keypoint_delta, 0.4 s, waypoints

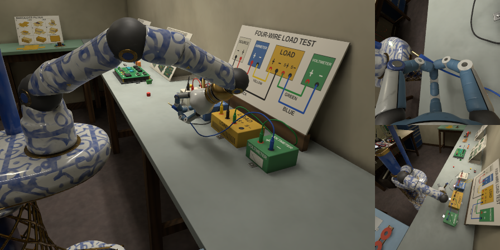R -22 376 896, -64 60 48, 66 75 -6, 6, tips 0 -16 128, 7 -5 135, -7 -5 135. Base. Camera 474, 0 43 91, 100 0 0

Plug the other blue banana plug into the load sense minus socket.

R516469468535497543569493559t500506497i474494477m526494477 B500500500
